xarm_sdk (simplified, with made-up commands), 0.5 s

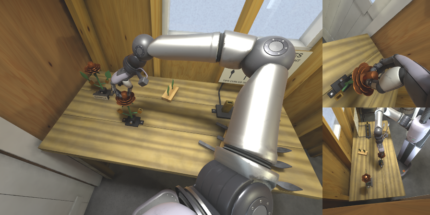R 492 -100 1063, -1 -2 -100, 52 86 -2, 16, tips 13 25 104, 19 54 105, 5 54 105, -8 35 48. Base. Head -31 53. Camera 114 -40 1443, 52 -31 -80, -51 -86 0
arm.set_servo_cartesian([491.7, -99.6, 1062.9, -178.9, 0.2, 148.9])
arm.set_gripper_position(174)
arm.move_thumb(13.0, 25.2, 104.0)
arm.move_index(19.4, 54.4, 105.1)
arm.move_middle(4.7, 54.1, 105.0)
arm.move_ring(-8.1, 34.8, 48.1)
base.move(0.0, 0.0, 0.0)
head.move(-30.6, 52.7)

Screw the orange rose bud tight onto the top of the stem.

arm.set_servo_cartesian([492.0, -98.1, 1063.0, -179.5, 0.0, 82.9])
arm.set_gripper_position(17)
arm.move_thumb(16.4, 48.7, 94.0)
arm.move_index(18.2, 41.9, 100.8)
arm.move_middle(4.6, 41.0, 99.9)
arm.move_ring(-8.1, 35.3, 47.6)
base.move(0.0, -0.1, 0.0)
